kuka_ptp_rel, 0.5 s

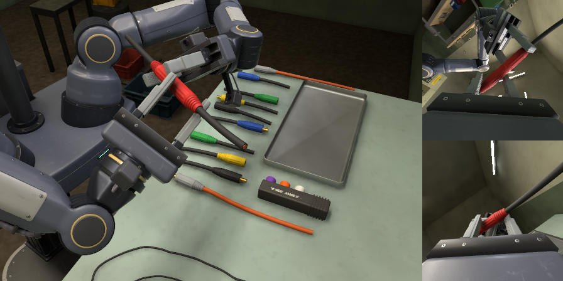R joints 10 40 16 101 93 82 -109, 494 6 333, 9 89 44, 85 17 -51, 51. L joints 53 65 87 104 19 46 50, 429 28 335, -9 -98 19, 78 5 62, 46. Torso joints 478. Camera 776 -342 640, -42 62 -66, 82 57 1

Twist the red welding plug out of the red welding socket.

R: PTP_REL {A1 -0.98, A2 -3.35, A3 -0.94, A4 0.73, A5 -0.32, A6 -4.47, A7 6.12}
R: GRIP(45.5)
L: PTP_REL {A1 -0.23, A2 1.09, A3 0.49, A4 -0.51, A5 -1.63, A6 0.51, A7 0.21}
L: GRIP(42.1)
SET_torso({t1 1.0})
